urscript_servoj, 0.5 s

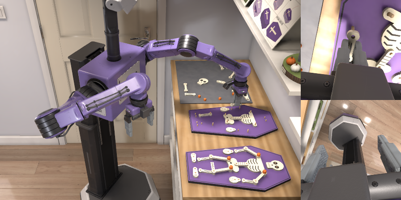R joints 154 73 58 129 76 128 -149, 343 -267 286, 0 0 -100, -38 -93 0, 94. L joints 118 -11 -38 78 65 -68 18, 574 385 60, 1 0 -100, 65 -76 1, 11. Torso joints 740. Base. Camera 866 -1117 1146, -39 71 -59, 88 48 -1
servoj([2.6855, 1.2658, 1.0049, 2.2435, 1.3241, 2.2353, -2.6063]) # right
rq_move(0) # right
servoj([2.0577, -0.1838, -0.6579, 1.3569, 1.1322, -1.1790, 0.3186]) # left
rq_move(226) # left
set_torso([0.740])
set_base([0.000, 0.000, 0.0000])

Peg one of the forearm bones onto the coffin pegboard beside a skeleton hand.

servoj([2.0268, -0.1720, -0.6513, 1.3433, 1.1315, -1.1520, 0.3065]) # left
rq_move(255) # left
set_base([0.000, 0.000, -0.0003])
